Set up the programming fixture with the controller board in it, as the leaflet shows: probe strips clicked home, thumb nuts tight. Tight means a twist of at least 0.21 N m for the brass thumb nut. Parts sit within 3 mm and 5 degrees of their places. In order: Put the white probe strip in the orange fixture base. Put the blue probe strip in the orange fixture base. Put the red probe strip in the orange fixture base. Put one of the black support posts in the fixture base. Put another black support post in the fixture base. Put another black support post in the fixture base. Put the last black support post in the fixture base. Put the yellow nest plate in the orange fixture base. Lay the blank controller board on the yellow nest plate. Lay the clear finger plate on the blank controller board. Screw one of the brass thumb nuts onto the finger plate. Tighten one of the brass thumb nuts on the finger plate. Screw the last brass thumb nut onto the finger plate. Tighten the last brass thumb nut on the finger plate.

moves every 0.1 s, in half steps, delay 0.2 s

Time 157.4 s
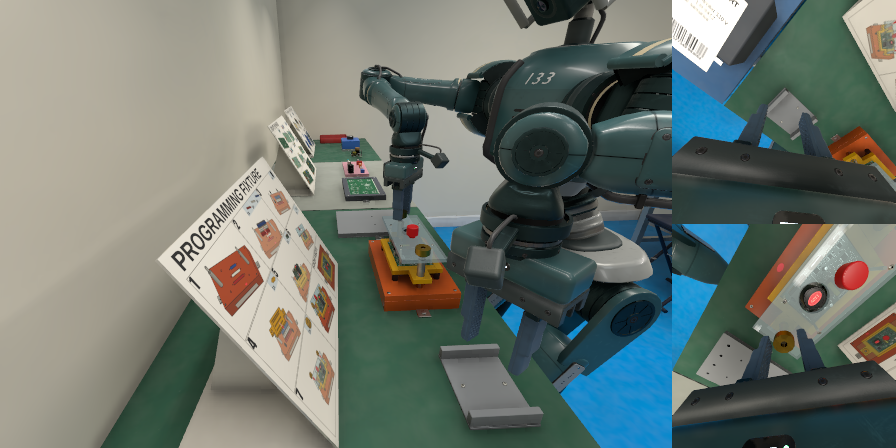C524 R535575425500600500463500407036e527504499 L540570318500600500446500584045e606515281

R500500500500392500500
R500500500500392500500e500496500
R500500500500388500500
R500500500500390500500
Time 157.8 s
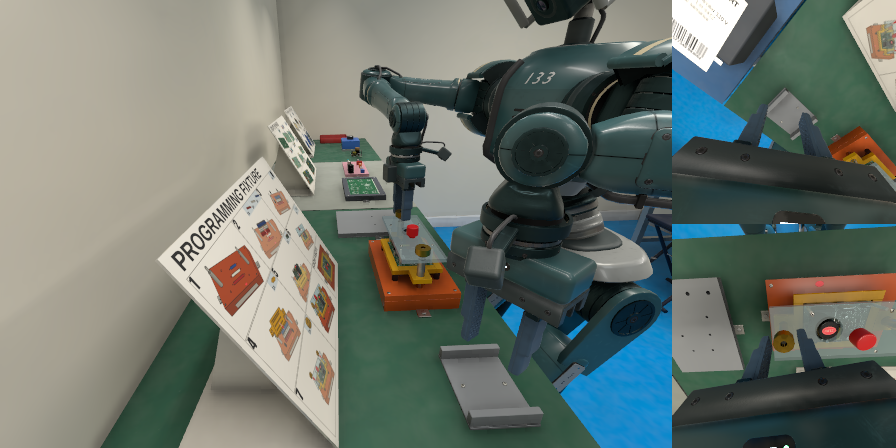C524 R535575425500600500542500409036e527504499 L540570318500600500446500584045e606515281

R500500500499390501500
R500500500499390501500
R500500500501392501500e499498496
R500500500501390501500
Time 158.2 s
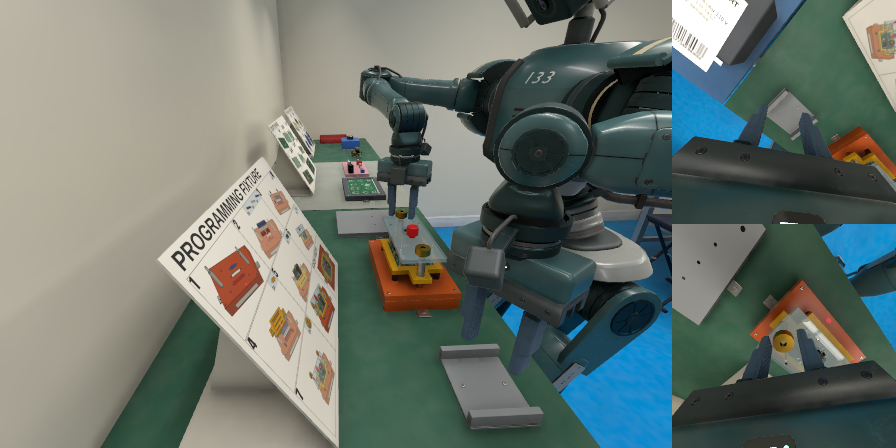C524 R535575425500600499595500469036e527505499 L540570318500600500446500584045e606515281

R500500500500390500500
R500500500500390500500e500500503
R500500500500390500500
R500500500500390500500
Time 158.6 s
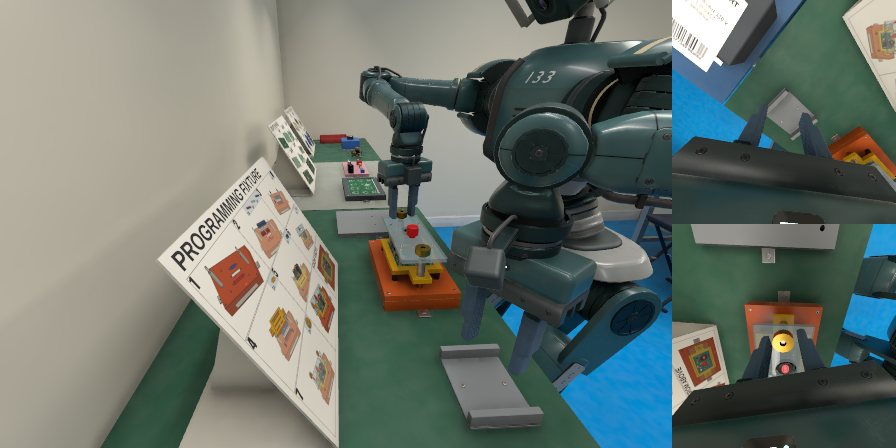C524 R535575425499600500592501540036e527505499 L540570318500600500446500584045e606515281

R500500500500390500500e500500503
R500500500500392500500
R500500500500392500500
R500500500500388500500e500498500
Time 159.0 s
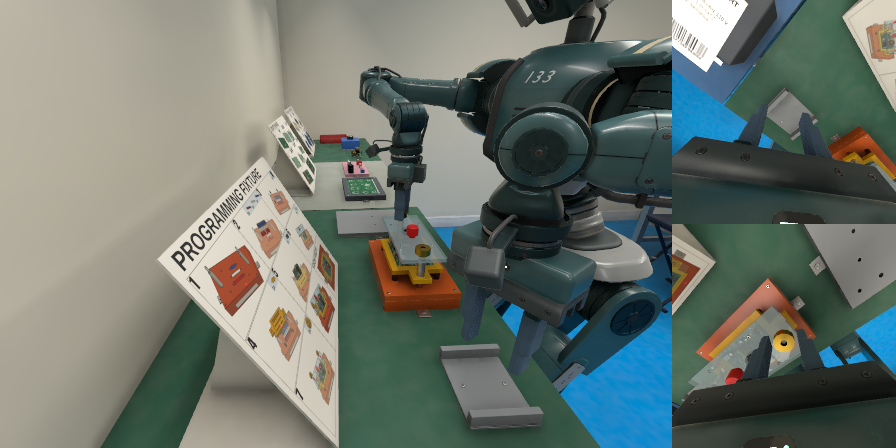C524 R535575425499600500524500597036e527505499 L540570318500600500446500584045e606515281

R500500500500390500500
R500500500500390500500
R500500500500390500500
R500500500499390501500e501498501
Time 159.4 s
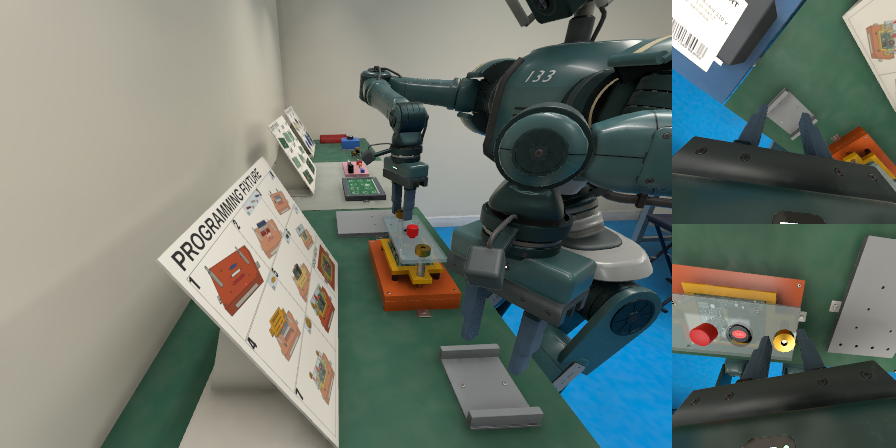C524 R535575425499600500454500589036e527505499 L540570318500600500446500584045e606515281

R500500500499396501500
R500500500500412500500
R500500500500436500500
R500500500500466500500
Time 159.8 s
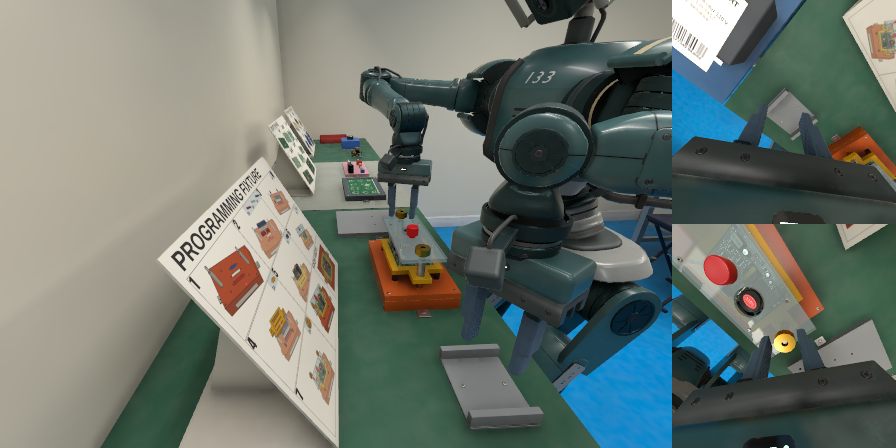C524 R535575425499600499404500529036e527506499 L540570318500600500446500584045e606515281

hold
hold
R500500500501524501464
R500500500501550501500
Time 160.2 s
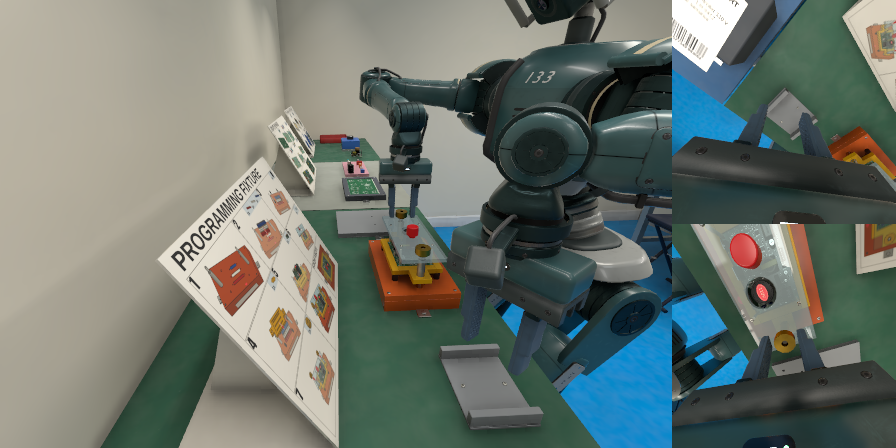C524 R535575425500600499400500508036e527506499 L540570318500600500446500584045e606515281

R500500500500576500500e500494497
R501500499499598499500
R501500499499608499500
R501500499499606499500
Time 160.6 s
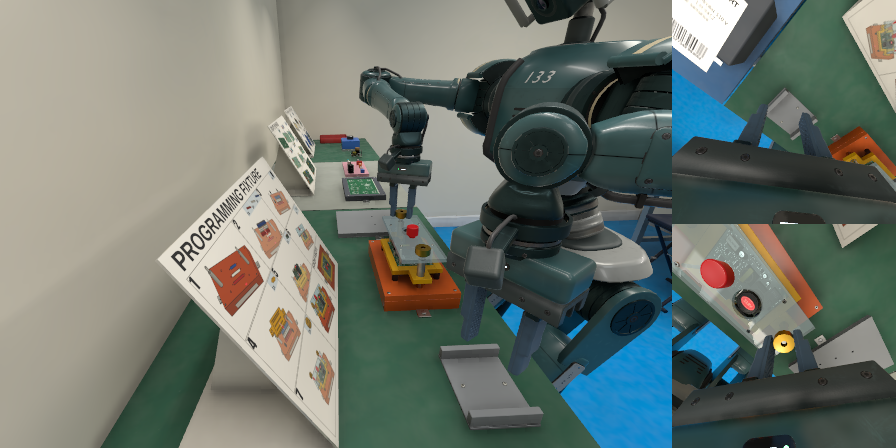C524 R535575425499600500418499558026e527505499 L540570318500600500446500584045e606515281

R501500499499582499500
R501500499499552499500e501494501
R501500499499538499500
R501500499499536499500
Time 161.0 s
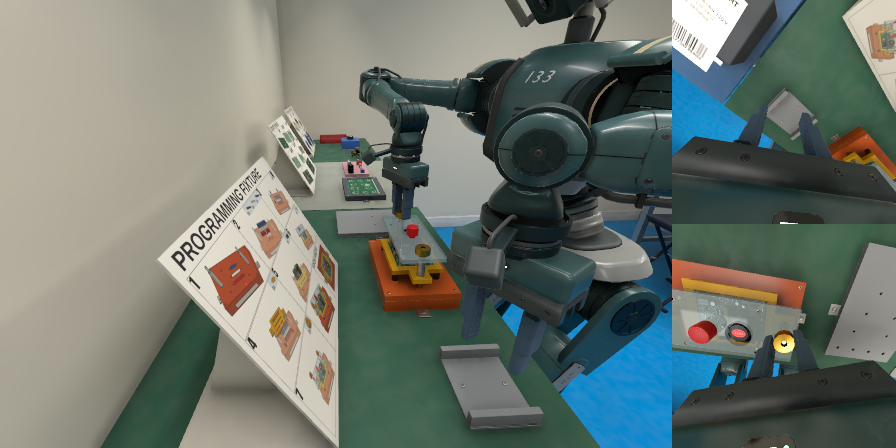C524 R535575425499600500466499594026e527505499 L540570318500600500446500584045e606515281

R501500499499536499500
R501500499499540499500
R501500499499566499500
R501500499499594499500
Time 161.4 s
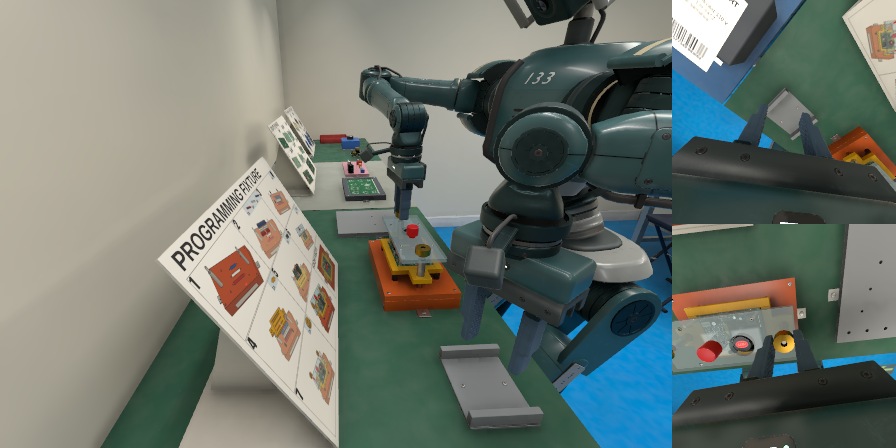C524 R535575425499600501490499599026e527505499 L540570318500600500446500584045e606515281

R501500499499606499500
R501500499497608500500
R501500499497610500500e501496501
R501500499497612500500
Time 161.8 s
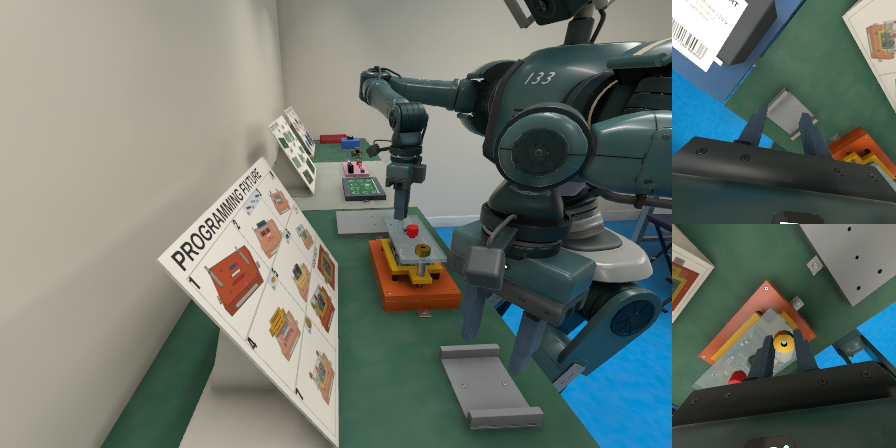C524 R535575425499600501563500578026e527506499 L540570318500600500446500584045e606515281

R501500499497612500500
R501500499497606500500
R501500499500580500500
R501500499500552500500
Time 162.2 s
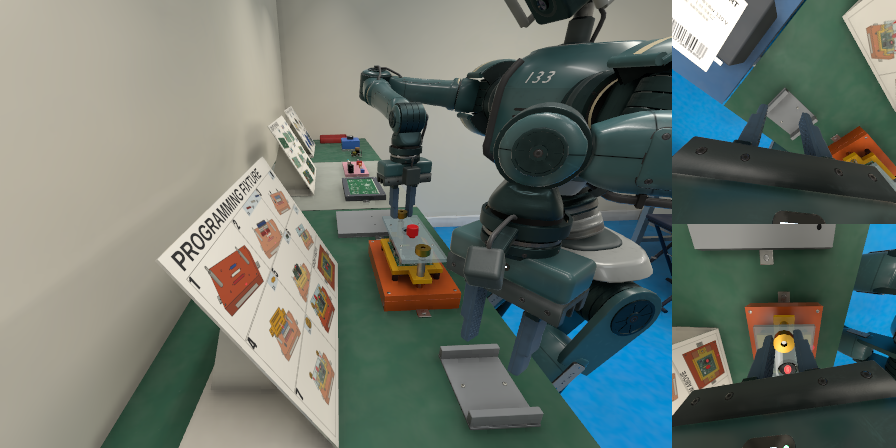C524 R535575425499600500599501516026e527505499 L540570318500600500446500584045e606515281

R501500499500538500500
R501500499500536500500e500492497
R501500499500536500500
R501500499500542500500
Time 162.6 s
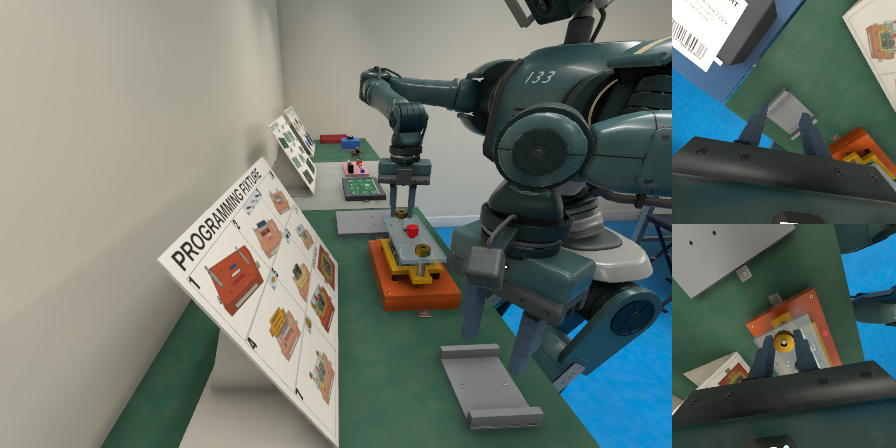C524 R535575425499600500597501476026e527506499 L540570318500600500446500584045e606515281

R500500497500566500500
R500500497500594500500
R500500497500606500500
R501500499500610500500
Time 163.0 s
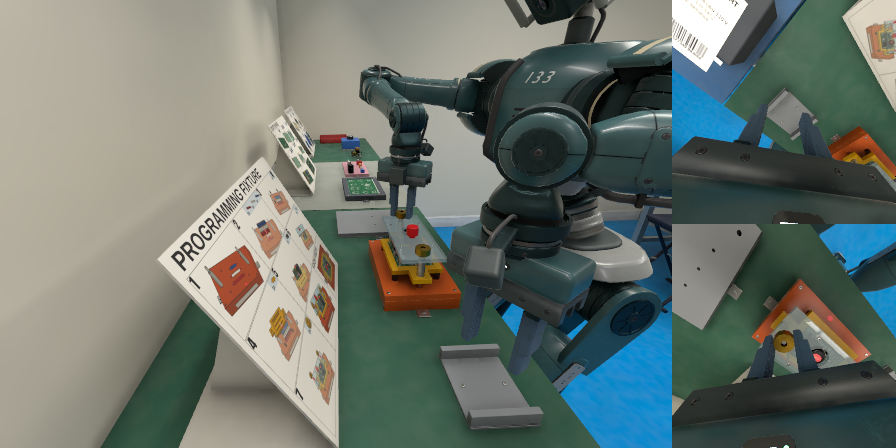C524 R535575425499600500572501430026e527505499 L540570318500600500446500584045e606515281

R501500499500610500500e500496500
R501500499500604500500
R501500499500580500500
R501500499500552500500
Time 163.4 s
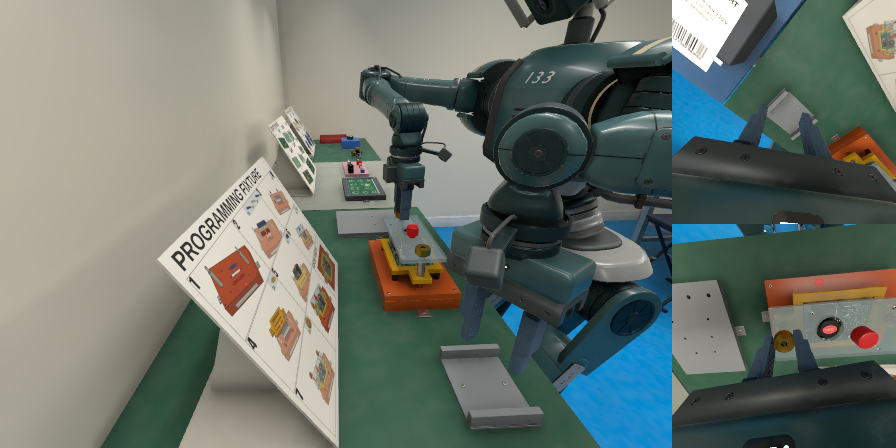C524 R535575425499600500509500400026e527505499 L540570318500600500446500584045e606515281

R501500499500540500500
R501500499500538500500
R500500500500536500500
R500500500500540500500
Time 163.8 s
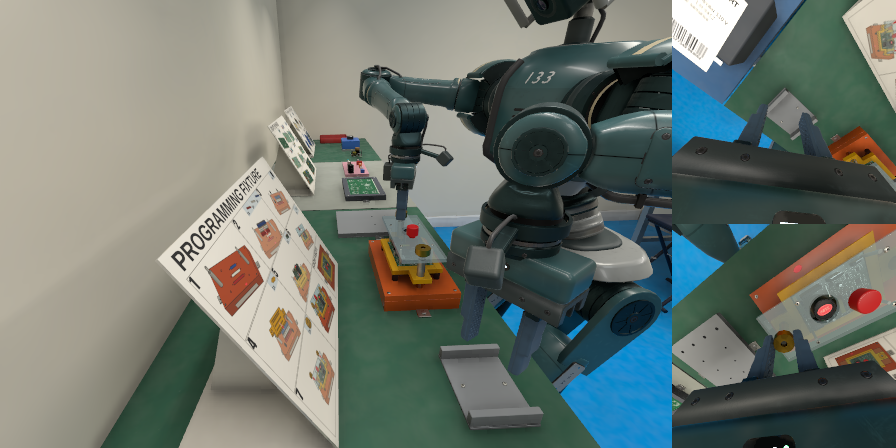C524 R535575425499600500465500406026e527505499 L540570318500600500446500584045e606515281

R500500500500566500500e500496500
R501500499500588500500
R501500499500568500500
R501500499500538500500
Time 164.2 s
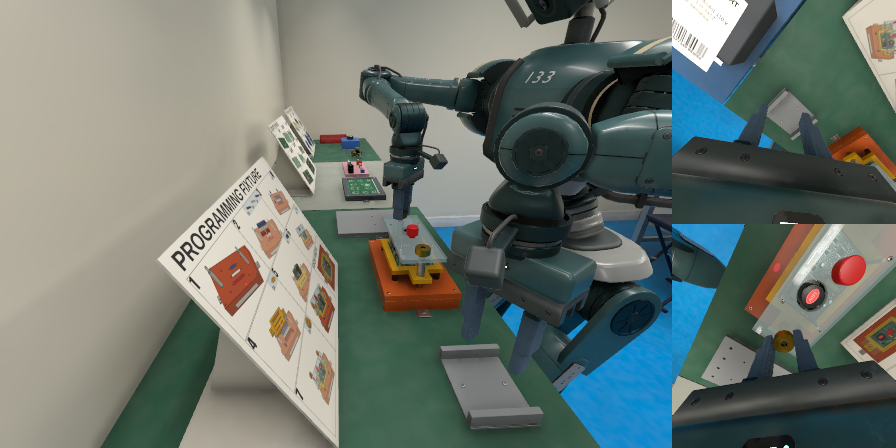C524 R535575425499600500427500432026e527504499 L540570318500600500446500584045e606515281

R500500500500522500500
R500500500500518500500
R500500500500518500500
R501500499500514500510
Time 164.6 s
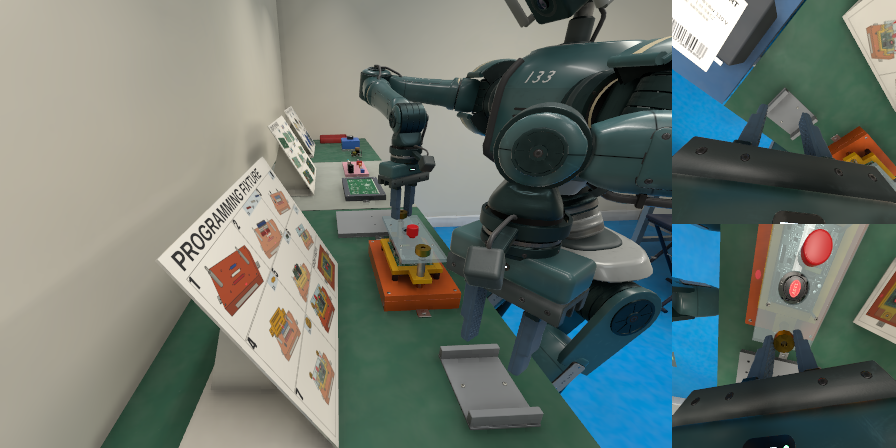C524 R535575425499600500413500450026e527505499 L540570318500600500446500584045e606515281

R501500499500488500500
R500500500500458500500
R499500501499428501500e503494503
R500500500499406501500
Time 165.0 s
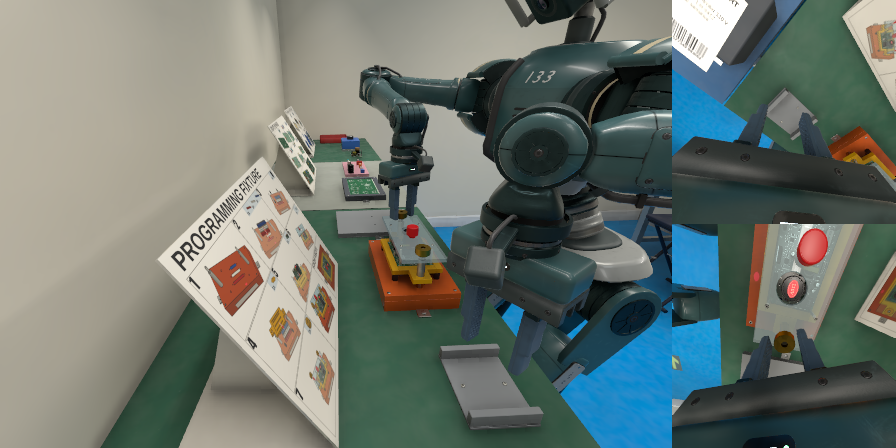C524 R535575425499600500418500443036e527505499 L540570318500600500446500584045e606515281

R500500500500396500500
R500500500500394500500
R500500500500394500500
R500500500500392500500e500494500
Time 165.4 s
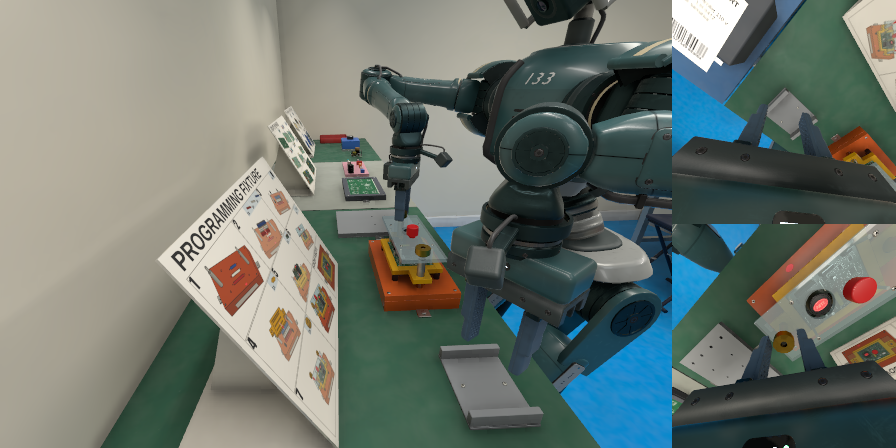C524 R535575425499600500477499403036e527505499 L540570318500600500446500584045e606516281

R500500500500396500500
R500500500501394501500
R500500500500394500500
R500500500499396501500
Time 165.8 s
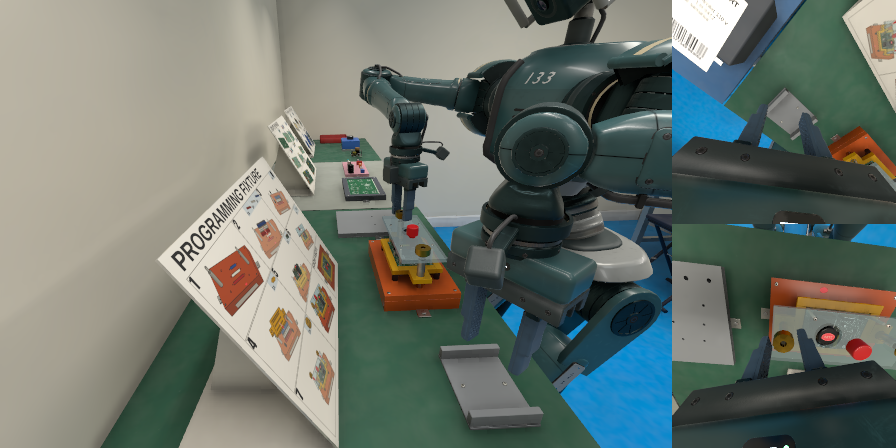C524 R535575425499600500554501416036e527505499 L540570318500600500446500584045e606515281

R500500500499394501500e501496501
R500500500500394500500
R499500499500396500500
R500500500500396500500
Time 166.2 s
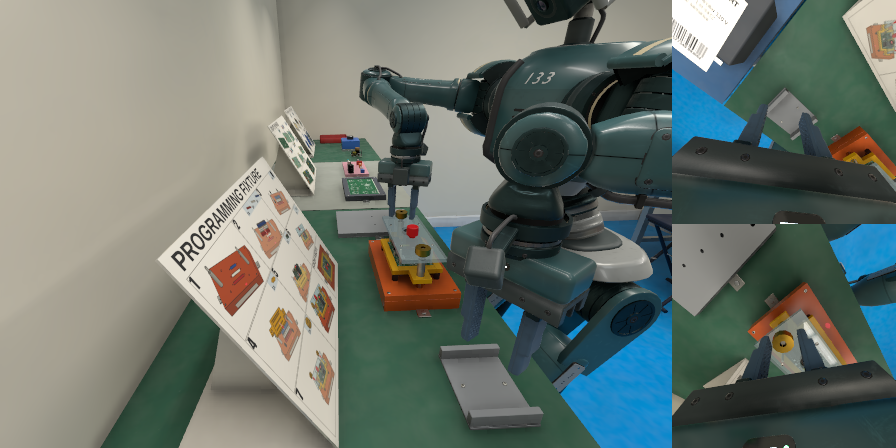C524 R535575425499600500598501479036e527505499 L540570318500600500446500584045e606515281

R500500500500394500500e500496500
R500500500500392500500
R500500500499392501500
R500500500499394501500
